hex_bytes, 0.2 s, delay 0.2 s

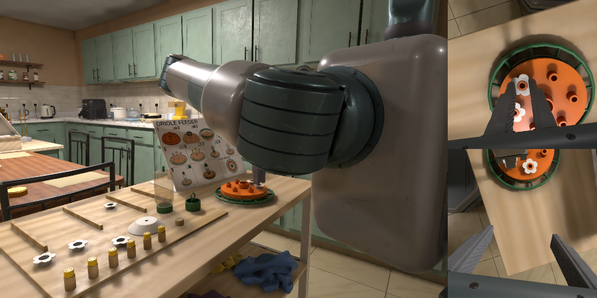R 259 146 1067, -20 97 -11, -47 0 88, 97. L 127 272 936, 0 100 0, -69 0 -72, 22. Base. Camera 1154, 0 17 99, 100 0 0

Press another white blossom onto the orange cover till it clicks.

8008008008008008003EA7D783E73E7FB8047B9D3A800800800
